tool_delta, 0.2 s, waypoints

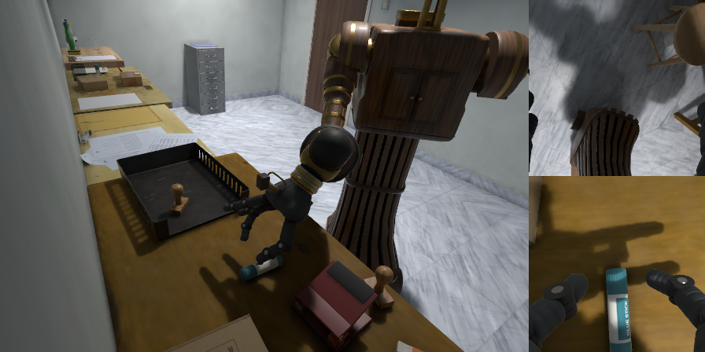R 0 409 423, -57 76 -30, -51 -5 86, 45, tips 0 -32 145, 23 101 131, 0 31 147, -23 102 129. L 773 238 552, -17 95 -25, -97 -21 -14, 126, tips 0 76 145, 23 -74 147, 0 -74 147, -23 -74 147. Camera 1285, 2 51 86, 100 -5 0

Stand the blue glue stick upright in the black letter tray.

R466499553500499500495t500504500i500501499m500496500r500500500 L500500500500500500500
